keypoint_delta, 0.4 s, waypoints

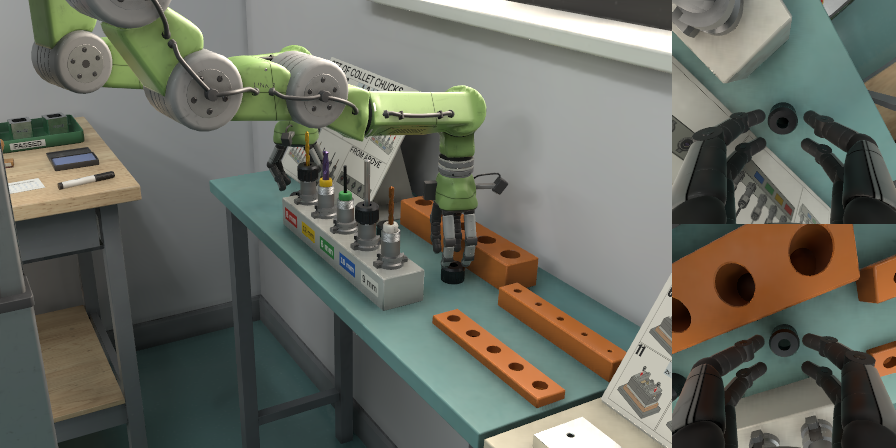R 198 601 1280, 0 100 0, 12 0 -99, 42, tips 18 -29 147, 18 29 147, -18 29 147, -18 -29 147. L -89 600 1640, 0 100 0, -97 0 23, 42, tips 19 29 147, 18 -29 147, -18 -29 147, -18 29 147. Base. Camera 655, 0 39 92, 100 1 0

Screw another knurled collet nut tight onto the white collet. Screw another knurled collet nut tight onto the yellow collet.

R504527500500501494498501508t501506500i500495500m500494500r500506500 L502528500507501499495501502t500495500i500505500m500505500r500495500 B500500500
